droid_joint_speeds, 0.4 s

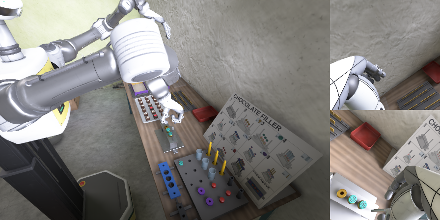R joints 107 47 -115 103 -100 55 -96, 578 -131 162, -24 -8 -97, 97 -10 -23, 18, tips 16 26 123, 18 75 124, 7 47 80, -11 44 71. L joints 79 65 -42 113 73 -97 60, 656 251 472, 0 0 -100, -100 0 0, 104, tips 9 10 133, 25 -112 135, 6 -113 135, -11 -113 131. Torso joints 745. Base. Camera 371 -698 697, 24 76 -60, 94 -33 -4

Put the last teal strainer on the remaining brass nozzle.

[-0.07, 0.48, -0.17, 0.12, -0.11, -0.25, -0.30, 0.82, 0.000, 0.000, 0.000, 0.000, 0.000, 0.000, 0.000, 0.000, 0.000, 0.000, 0.000, 0.000, 0.00, 0.00, 0.00, 0.00, 0.00, 0.00, 0.00, 0.00, 0.000, 0.000, 0.000, 0.000, 0.000, 0.000, 0.000, 0.000, 0.000, 0.000, 0.000, 0.000, -0.002, 0.000, 0.000, 0.000]
